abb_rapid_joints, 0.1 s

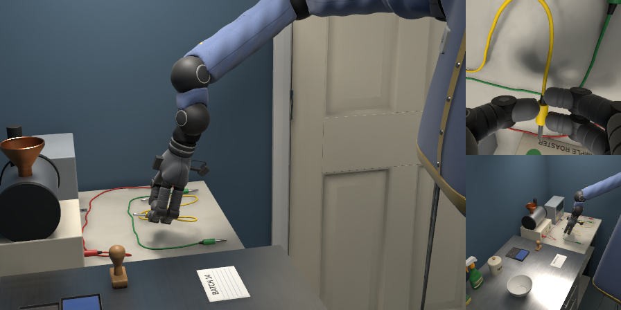R joints 80 63 -105 115 -59 -34 27, 706 -407 67, 37 -8 -93, -28 94 -19, 4, tips 0 -16 159, 15 10 160, -15 13 161. Torso joints 848. Base. Camera 486 1128 710, 2 -95 -31, -100 -2 -1
MoveAbsJ [79.9,62.7,-104.5,114.9,-58.5,-33.6,26.9], vmax, fine, tool0;
g_MoveTo 4.4;
Set_thumb [0.0,-15.6,158.8];
Set_index [15.2,9.6,159.7];
Set_middle [-15.2,13.0,161.0];
Set_torso [847.8];
Set_base [0.0,0.0,0.0];

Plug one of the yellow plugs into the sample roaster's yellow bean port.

MoveAbsJ [80.3,56.5,-102.8,109.3,-62.0,-27.0,31.4], vmax, fine, tool0;
g_MoveTo 0.0;
Set_thumb [0.0,-5.6,152.8];
Set_index [15.2,2.6,155.5];
Set_middle [-15.2,3.0,155.9];
Set_base [0.1,0.0,0.0];
